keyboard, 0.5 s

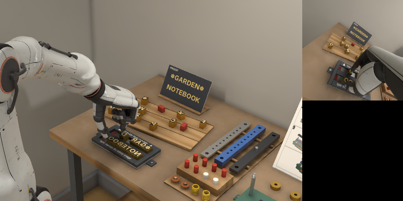R -90 808 1166, 1 100 3, 74 -3 67, 24, tips 21 35 177, 22 99 177, 9 63 96, -14 59 87, -31 57 78. Base. Camera 870, 1 52 86, 100 -3 0

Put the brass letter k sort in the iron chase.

> d87 r7 w63 k1 e37 x3 index 0 -5 1 middle 0 0 1 ring 0 -3 8 little 0 -1 3
